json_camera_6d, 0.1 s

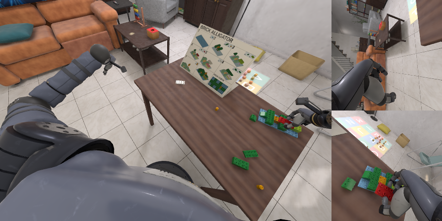R 591 61 546, -9 54 84, 69 -57 44, 16, tips 17 25 107, 17 67 108, 6 45 63, -10 43 56, -22 42 51. L -350 -248 668, -56 35 75, -20 83 -53, 34, tips 15 -13 124, 15 -80 125, 6 -44 74, -10 -40 66, -21 -39 59. Base. Camera 573, 0 -54 -84
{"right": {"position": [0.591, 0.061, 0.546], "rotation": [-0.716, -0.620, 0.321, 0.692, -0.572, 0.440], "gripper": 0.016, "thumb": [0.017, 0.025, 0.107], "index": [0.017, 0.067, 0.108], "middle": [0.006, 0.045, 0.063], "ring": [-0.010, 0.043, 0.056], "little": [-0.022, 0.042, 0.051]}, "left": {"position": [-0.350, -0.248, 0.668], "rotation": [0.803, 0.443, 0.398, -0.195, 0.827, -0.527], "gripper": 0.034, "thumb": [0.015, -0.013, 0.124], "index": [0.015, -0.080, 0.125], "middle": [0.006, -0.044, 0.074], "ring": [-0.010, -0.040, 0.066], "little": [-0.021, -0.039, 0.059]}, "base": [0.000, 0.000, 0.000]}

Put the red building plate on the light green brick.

{"right": {"position": [0.643, 0.063, 0.557], "rotation": [-0.773, -0.574, 0.270, 0.626, -0.619, 0.475], "gripper": 0.001, "thumb": [0.018, 0.029, 0.104], "index": [0.018, 0.060, 0.105], "middle": [0.006, 0.045, 0.063], "ring": [-0.010, 0.043, 0.056], "little": [-0.021, 0.042, 0.051]}, "left": {"position": [-0.350, -0.248, 0.669], "rotation": [0.803, 0.444, 0.398, -0.195, 0.827, -0.528], "gripper": 0.034, "thumb": [0.015, -0.013, 0.124], "index": [0.015, -0.080, 0.125], "middle": [0.007, -0.044, 0.074], "ring": [-0.010, -0.040, 0.066], "little": [-0.022, -0.039, 0.060]}, "base": [0.000, 0.000, 0.000]}
